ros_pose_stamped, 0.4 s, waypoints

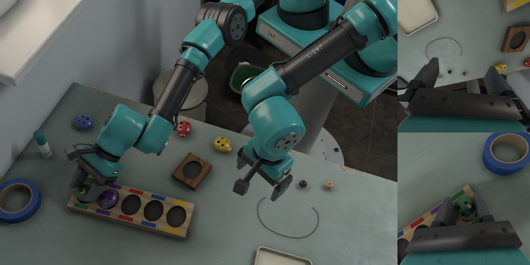R 995 -26 47, 76 9 -64, 13 -99 1, 44. L 700 263 159, 0 0 -100, 0 -100 0, 94. Camera 1141 501 963, -42 -42 -81, -75 66 4
right_pose: {position: {x: 0.9948, y: -0.0261, z: 0.0467}, orientation: {x: -0.904, y: -0.060, z: -0.422, w: 0.024}}
right_gripper: {position: 0.0439}
left_pose: {position: {x: 0.6996, y: 0.2633, z: 0.1593}, orientation: {x: 1.000, y: 0.000, z: 0.000, w: 0.000}}
left_gripper: {position: 0.0940}

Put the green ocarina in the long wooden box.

right_pose: {position: {x: 0.9951, y: -0.0274, z: 0.0425}, orientation: {x: -0.903, y: -0.059, z: -0.425, w: 0.025}}
right_gripper: {position: 0.0348}
